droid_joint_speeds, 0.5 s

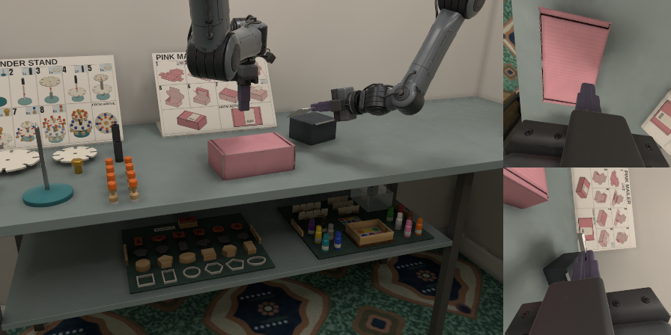R joints 31 48 -115 84 63 -6 -24, 419 -235 149, 88 40 -26, 27 4 96, 0. L joints 12 -5 -40 84 34 -97 95, 429 3 174, 0 0 -100, 100 -4 0, 0. Torso joints 653. Base. Camera -782 527 522, 84 -38 -38, -41 -91 1

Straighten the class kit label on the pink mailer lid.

[-0.41, -0.55, 0.30, 0.06, 0.26, -0.35, -0.65, 1.00, 0.00, 0.00, 0.00, 0.00, 0.00, 0.00, 0.00, 1.00, 0.002, 0.000, 0.000, 0.000]
